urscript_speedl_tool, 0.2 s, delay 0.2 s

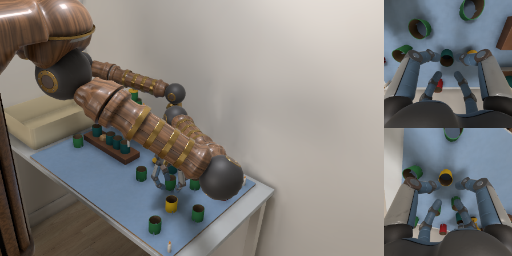R -14 899 1122, 0 100 0, -48 0 88, 55, tips 0 -38 179, 37 0 179, 0 37 178, -38 0 178. L -25 915 1344, -1 100 0, -100 -1 -9, 55, tips 0 37 178, 38 0 179, 0 -38 179, -37 0 179. Base. Camera 1021, 3 50 86, 100 -7 0

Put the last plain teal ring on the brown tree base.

speedl(in_tool([0.000, 0.000, 0.000, 0.00, 0.00, 0.00]), a=5) # right
rq_move(183) # right
set_thumb([0.000, 0.000, 0.000]) # right
set_index([0.000, 0.000, 0.000]) # right
set_middle([0.000, 0.000, 0.000]) # right
set_ring([0.000, 0.000, 0.000]) # right
speedl(in_tool([0.001, 0.000, 0.022, 0.00, 0.00, 0.00]), a=5) # left
rq_move(182) # left
set_thumb([0.000, 0.000, 0.000]) # left
set_index([0.000, 0.000, 0.000]) # left
set_middle([0.000, 0.000, 0.000]) # left
set_ring([0.000, 0.000, 0.000]) # left
set_base([0.000, 0.000, 0.00])
